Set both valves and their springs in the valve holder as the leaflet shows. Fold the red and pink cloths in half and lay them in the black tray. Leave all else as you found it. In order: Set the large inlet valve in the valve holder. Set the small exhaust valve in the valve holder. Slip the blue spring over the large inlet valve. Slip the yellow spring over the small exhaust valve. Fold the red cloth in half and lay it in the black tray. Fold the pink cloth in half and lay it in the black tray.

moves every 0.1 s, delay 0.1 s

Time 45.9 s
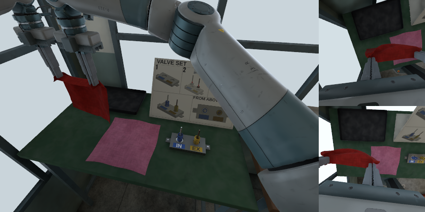C541 R440571362500600500595500467002e521521340 L399571376500600500594500467003e375523297 E487541

hold
hold
hold
hold
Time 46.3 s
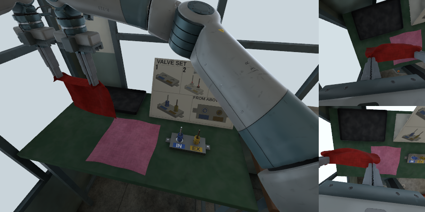C541 R440571362500600500595500467002e521521340 L399571376500600500594500467003e375523297 E487541

hold
hold
R504499505502499500500 L504499503502499500500
R508499513504497499500 L507499509504497499500
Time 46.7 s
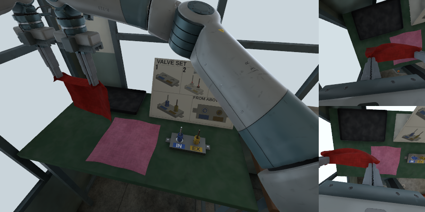C541 R440571362500600500595500467002e521521340 L399571376500600500594500467003e375523297 E487541

R514499528508495498500 L512499520508495498500
R519499540511493497500 L516499529512492497500
R521499545513492497500 L517499532514492496500
R520499542512492497500 L516499530513492497500
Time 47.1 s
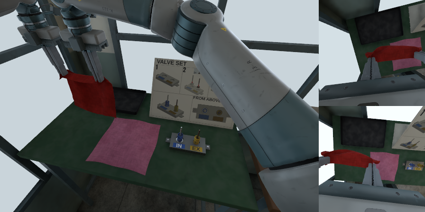C541 R444571371502600509596500473002e522521340 L403571383502600508596500473003e376524298 E487541

R516498532510494498500 L513498523511494497500
R511498522507496498500 L510498516508495498500
R507498512
hold
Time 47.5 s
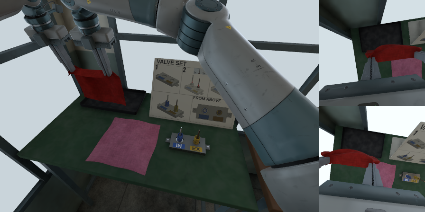C541 R448571381504598519598500479002e525520341 L406571390504598520598500479003e376525298 E487541

hold
R502500499501499500500
hold
hold
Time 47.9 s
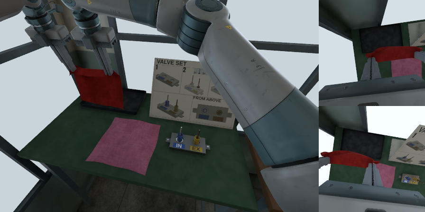C541 R449571382504598520598500480002e526520341 L407571391504598521598500480003e376525298 E487541

R501499499
hold
hold
hold
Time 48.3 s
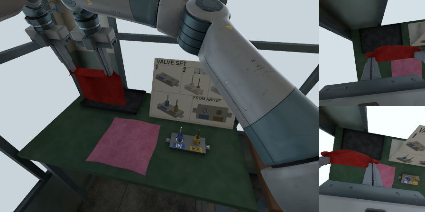C541 R449571382504598521598500480002e526520341 L407571391504598521598500480003e376525298 E487541

hold
hold
hold
hold
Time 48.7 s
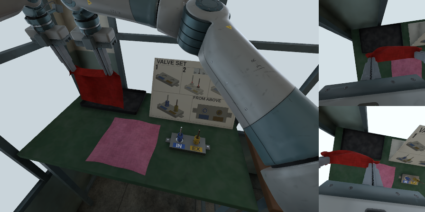C541 R449571382504598521598500480002e526520341 L407571391504598521598500480003e376525299 E487541

hold
hold
hold
hold
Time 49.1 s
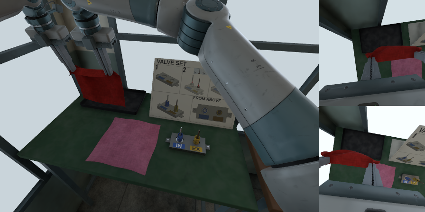C541 R449571382504598521598500480002e526520341 L407571391504598521598500480003e376525299 E487541

hold
hold
hold
hold
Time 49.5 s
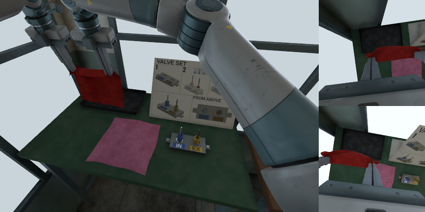C541 R449571382504598521598500480002e526520341 L407571391504598521598500480003e376525299 E487541

R502505504501500500500 L502505505501500500500
R503514511503500500500 L503514511503500500500
R504528523506500499500 L504530523506500499500e503517508
R505539534510500498500 L505542533510500498500
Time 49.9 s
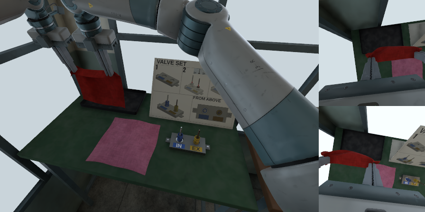C541 R449574384504597522598500480002e526521342 L407574393504597522598500480003e376526299 E487541

R507543541512500498500 L506546541512500498500
R508542545514500498500 L508545545514500497500
R509537546515500498500 L509539547515500497500
R510534545515500497500 L510535545516500497500
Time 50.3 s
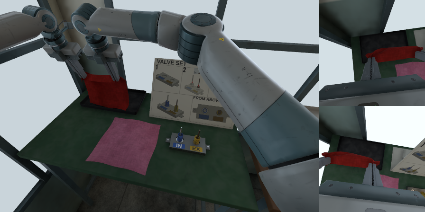C541 R451587397507594534598500480002e526527343 L409588405507594533598500480003e377534302 E487541

R509536538513500498500 L509536539514500498500
R507541530510500498500 L507540531511500498500
R506544523507500499500 L505543523508500499500e507531509
R505543518505500499500 L505543518e510528509
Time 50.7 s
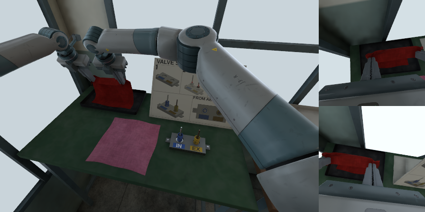C541 R453598408509589545598500480002e526534345 L411599417509589545598500480003e378544305 E487541

R504535513 L504535512503500500500e510522509
R503525508 L504525508e510516507
R503514504 L502514504
hold
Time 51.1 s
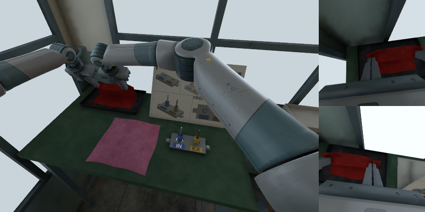C541 R454611414510587549598500480002e525541346 L412612422510587549598500480003e380551307 E487541

hold
hold
hold
R501506497 L502505498
R501513495500501501500 L502512497500501500500
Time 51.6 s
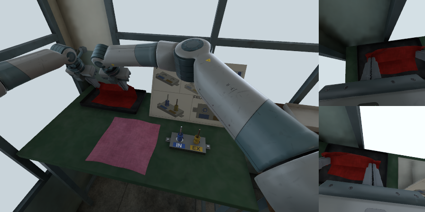C541 R454611414510587549598500480002e525542346 L412612423510587549598500480003e381551308 E487541

R500524488500502501500 L501521491500502500500
R499529482500503500500 L499527485500503500500
R497531476500502500500 L497529478
R495529472 L495526474
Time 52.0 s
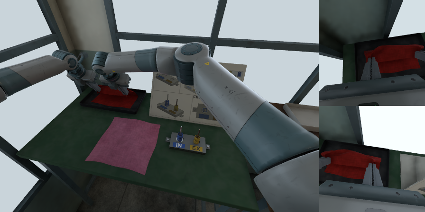C541 R454617411511587549598500478002e525545347 L412618421511587549598500478003e379554306 E487541

R495526473 L496525473
R496525476 L497523476
R498522481 L498520481
R499518487500500500510 L498516487500500500511e494508494
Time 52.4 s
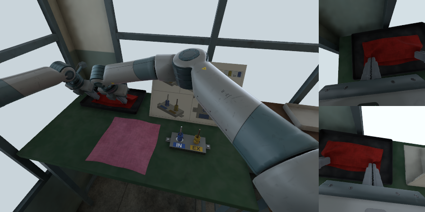C541 R452627403511587549597500477002e525549347 L410627413511587549597500477003e372559301 E487541

R501511492 L499511492e498505498
R502507495500500500519 L499506496500500500512
R504504497 L498503498
R505502498499500500508 L497502499500500500508
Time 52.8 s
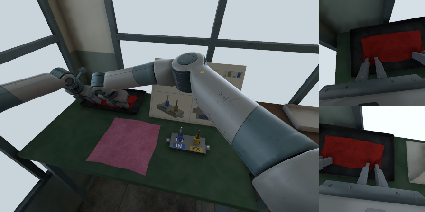C541 R452632400511586549597500477022e524552347 L409632410511586549597500477022e370561299 E487541

R507502498 L495502500
R507502498499500500503 L495502501500500500503
R507502498 L494502500
R506502499 L496502500
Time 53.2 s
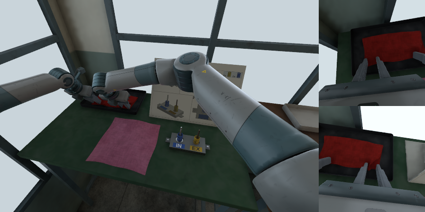C541 R453632400511587549597501477033e526552348 L408632411512586549597500477034e369562299 E487541

L497502500
hold
R503502499
hold
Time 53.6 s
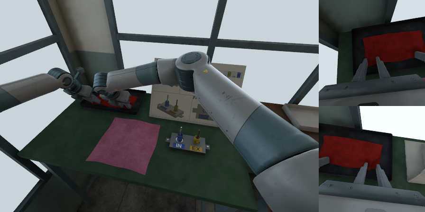C541 R454632400511587549597501477033e527552348 L407632411512586549597499477034e369562299 E487541

hold
R503494499 L499495499
R503485497 L500486497499500501500
R506472488498500500500 L503473488498500502500
R509462475496500501503 L509462476496500502503
R515465459494500501500 L515464458494500502500e489474490
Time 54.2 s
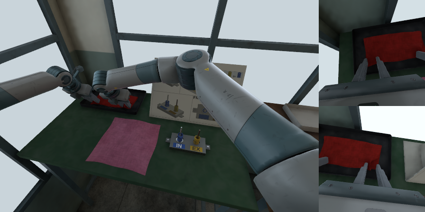C541 R454630399511587548597500477033e528549348 L407630410512587549597500477033e368560298 E487541

R519476445491500502500 L520475445491500502500e487476487
R522486437490500502500 L521486436489500502500e486480485
R523491434489500502500 L522491433488500502500e487483485
R524492432488500502500 L522493432488500502500e489486487
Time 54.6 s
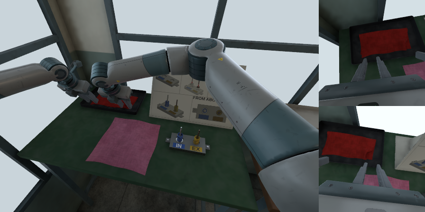C541 R459620385509590542597501477036e536542350 L412620396509590542597500477036e363552293 E487541

R524493431488500502503 L523493431488500502503e490486487
R524492431488500502500 L523492430488500503500
R524493431488500502500 L524492430488500503500
R524492431488500502500 L523492431488500503500
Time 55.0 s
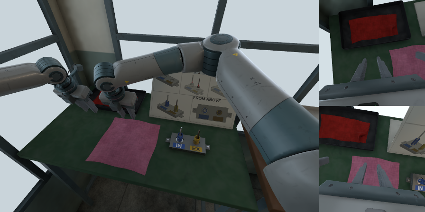C541 R466618363506595531597501478039e545540351 L418618374507595531597500477039e359547288 E487541

R523492431488500502503 L524492431488500502500e497487494
R523492431488500502500 L523492431488500502500
R523492431488500502500e515498501 L523491430488500502504
R524492431488500502500 L523492430487500502500
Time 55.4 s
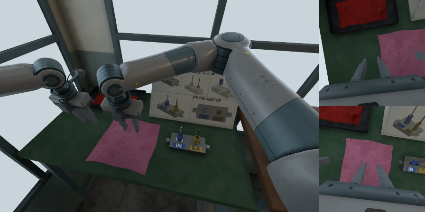C541 R472615342504598519598501478042e551539351 L425615353504598520597500478039e357542285 E487541

R523492432488500502500 L523492432488500502500
R521493438489500502500 L521493438488500502500
R518494446490500501503 L519493446490500502500
R514495459492500501500 L514494459492500502500
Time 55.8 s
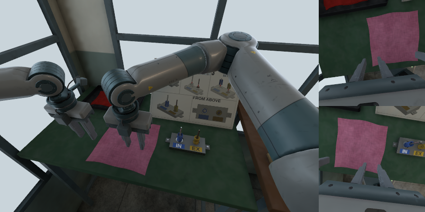C541 R479613321501600508598501478042e555539351 L432613332502600508597500478043e357539285 E487541

R510496471 L510496471
R506498483 L506497483
R503499491498500500500 L504498491498500500500
hold
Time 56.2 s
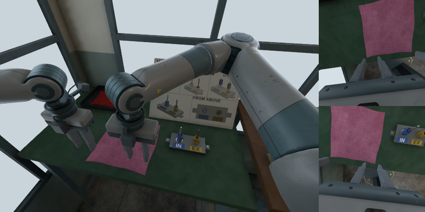C541 R483612310500600501598501478045e556539351 L435612321500600501597501478043e358538286 E487541

hold
hold
hold
hold
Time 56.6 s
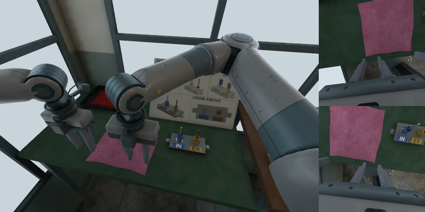C541 R483612310500600500598500478045e556540351 L435612320500600500597500478043e358538286 E487541

R500507501 L500508501e500503501
R499518503 L500518504
R498535505500501500500e499524503 L499535507500501500500
R497547507e497533503 L499548509
R497551506e498535503 L498552507
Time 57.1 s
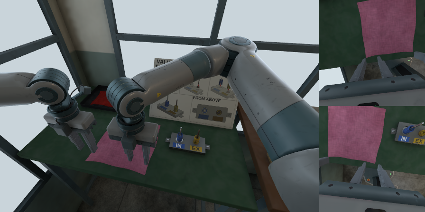C541 R483615310500600500598500478045e556543352 L435615321500600500597500478043e359540287 E487541

R498546504500501500500 L499547505500501500500
R500536501 L500536501
R501525500 L501525500
R501515499 L501515499
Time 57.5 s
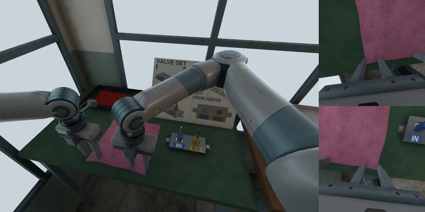C541 R482631312501600500597499477045e555553352 L435631323500600499597500476043e359549288 E487541

hold
R501503499500500501497
R501503499500500500500
hold
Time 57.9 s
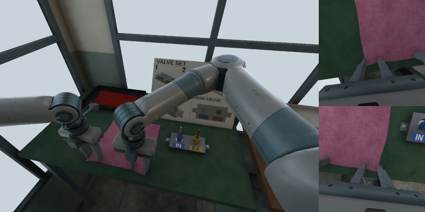C541 R481634313500600500597500476043e554555353 L434634324500600500597500476043e359551289 E487541

hold
hold
hold
L501504499500500500490
R500504500 L502505499500500500490
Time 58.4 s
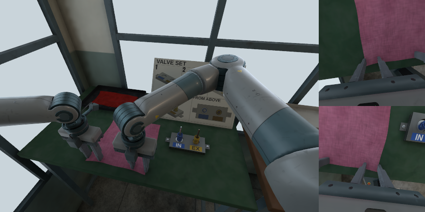C541 R481634313500600500597500476043e554555353 L434634324500600500597500476043e359551289 E487541

L502505499500500500490
L502505499500500500490
L502505499500500500490
R500504500500500500490 L502505499500500500490
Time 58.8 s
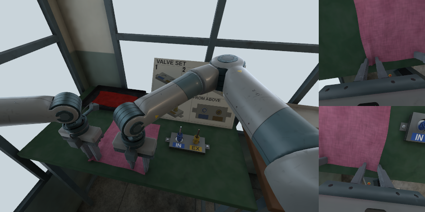C541 R481634313500600500597500477043e554555353 L435634324500600500597500476026e359551290 E487541

L502506499500500500490
R500504500500500500490 L502506499500500500491
R499504500500500500490 L502506499500500500492
R499504500500500500490
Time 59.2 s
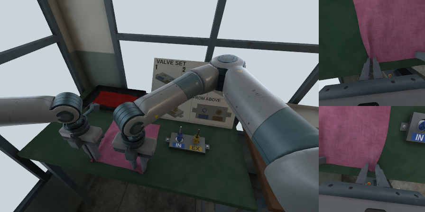C541 R481634313500600500597500477027e554555353 L435634324500600500597500476009e359551290 E487541

R499505500500500500490
R499505500500500500491
R499505500500500500492
R500505500500500500495
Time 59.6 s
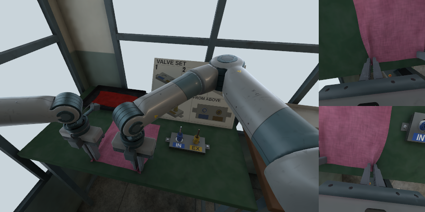C541 R480634313500600500597500477011e554555353 L435634324500600500597500476009e360551290 E487541

R500505500500500500495
hold
hold
R502502499 L501503499
R501499499 L502499499
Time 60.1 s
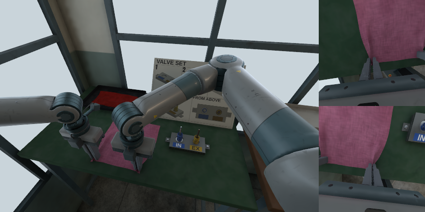C541 R480634313499600500597501477003e554555353 L435634324500600500597500476009e360551290 E487541

R500495500 L502495499
R500489500 L503490499
R500478502 L503479502500500500495
R501467505 L504468505e505479503
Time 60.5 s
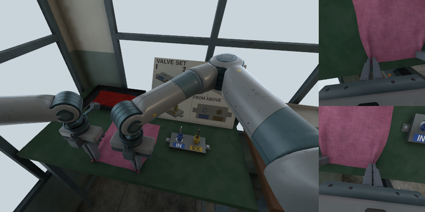C541 R480633313499600500597501477003e554554352 L436633323500600500597500476007e360550290 E487541

R503454511 L504453511
R504442517 L505441517
R506434521 L506433521
R507430522e519455493 L506430522
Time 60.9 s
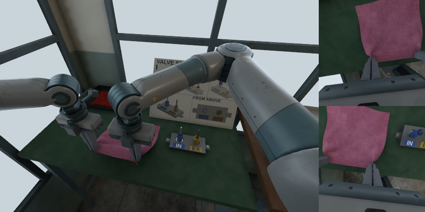C541 R480619317500600500597500477003e556546352 L437619327500600500597500476003e361543290 E487541

R507429523 L506429523
R505430524 L505429524e517462505
R500433530501500499500 L501432530501499500500
R494438537502500499500 L494438537503499500500
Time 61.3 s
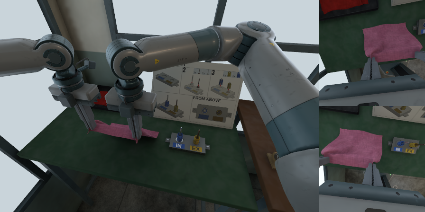C541 R481596325499600500597501477003e562532350 L439597335500600500597499476003e365531292 E487541

R484448545503500499500 L484448545504499500500
R476458552505499499500 L475459551505499499500
R468471557506499499500 L467471556506499499500e505496503
R463479561507499498500 L463479559507499499500e504499503
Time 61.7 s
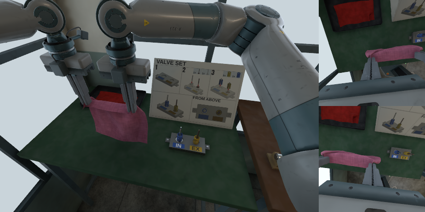C541 R476580339501600503597500477003e560524348 L434580349501600503597499477003e369523292 E487541

R461486562508499498500 L459485560508499500500
R459488562508499498500e454494494 L458487560509499500500
R459490562509499499500 L458489560509499499500
R460490562509499499500 L459489559509498499500
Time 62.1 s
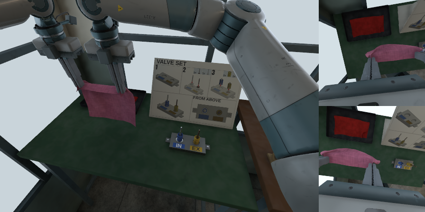C541 R464575358503600509598499478003e548521346 L422575368503599510598499478003e371523293 E487541

R463491558509499499500 L461490555508498499500
R467492552508499499500 L466492549507498500500
R475493540 L474493538
R483495528505499500500 L482495526504499501500e512501510
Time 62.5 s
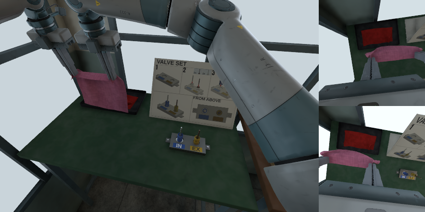C541 R452572376504599517598499479003e533520343 L410572386505598517598499480003e374525297 E487541

L491496514503500501500e508499506
R497499507 L496498506
R500500502502500500500
R501500500
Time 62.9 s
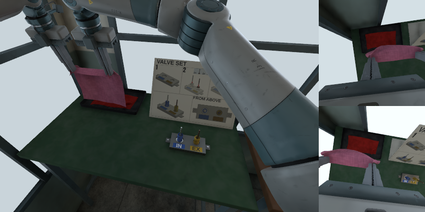C541 R449571382504598519598500480003e526520341 L406572391504598520598500480003e376525299 E487541

hold
L501499499
hold
hold
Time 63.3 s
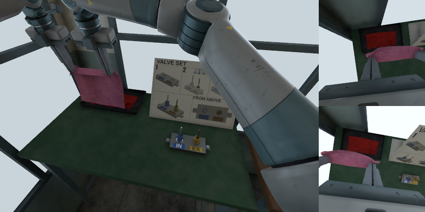C541 R449571382504598520598500480003e526520341 L406572391504598520598500480003e376525299 E487541

hold
hold
hold
hold
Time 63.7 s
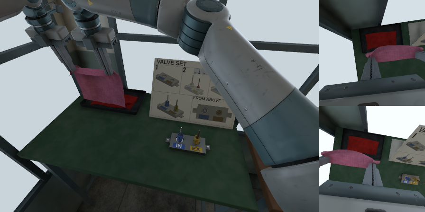C541 R449571382504598520598500480003e526520341 L406572391504598520598500480003e376525299 E487541

hold
hold
hold
hold
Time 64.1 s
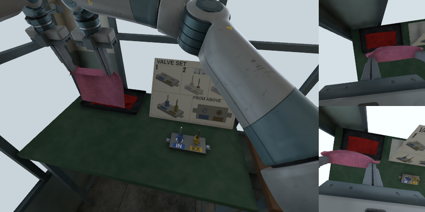C541 R449571382504598520598500480003e526520341 L406572391504598520598500480003e376525299 E487541

hold
hold
hold
hold
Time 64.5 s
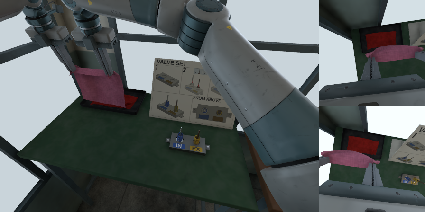C541 R449571382504598520598500480003e526520341 L406572391504598520598500480003e376525299 E487541

hold
hold
R504504505502500500500 L504504505502500500500
R508510513504500499500 L507510513504500499500
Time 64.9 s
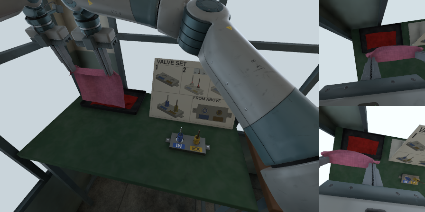C541 R449571382504598520598500480003e526520341 L406572391504598520598500480003e376525299 E487541

R514521526507500499500 L513521526507500499500
R518530538510500498500 L518529538510500498500
R520534546512500498500 L520533546513500498500
R520533549514500497500 L519533549514500497500
